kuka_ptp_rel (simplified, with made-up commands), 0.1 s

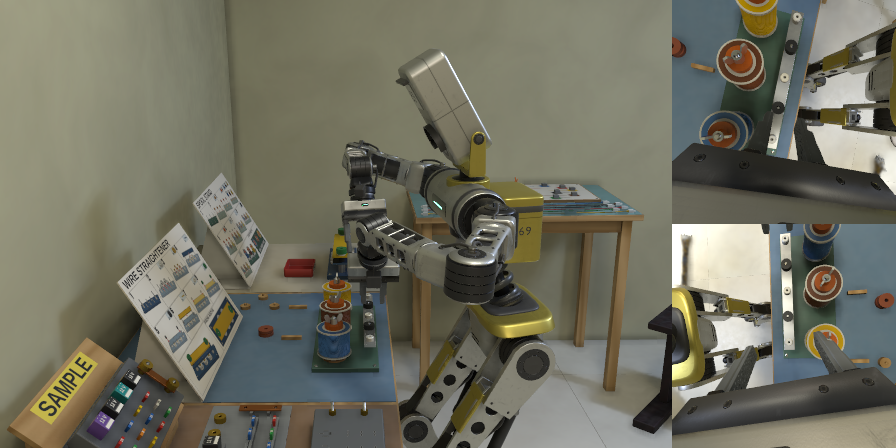R joints 102 54 -85 139 -73 69 -6, 275 -80 193, -1 42 -91, 100 2 0, 80. L joints 90 65 -86 135 -75 70 -32, 299 133 143, -6 -43 -90, -99 16 0, 31. Torso joints 365. Base. Camera 555 1540 733, -12 -95 -28, -99 13 -2

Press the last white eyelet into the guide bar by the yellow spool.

R: PTP_REL {A1 0.01, A2 0.03, A3 0.00, A4 0.05, A5 -0.01, A6 -0.02, A7 0.03}
L: PTP_REL {A1 1.27, A2 0.42, A3 1.25, A4 0.00, A5 2.07, A6 1.36, A7 0.01}
L: GRIP(36.6)
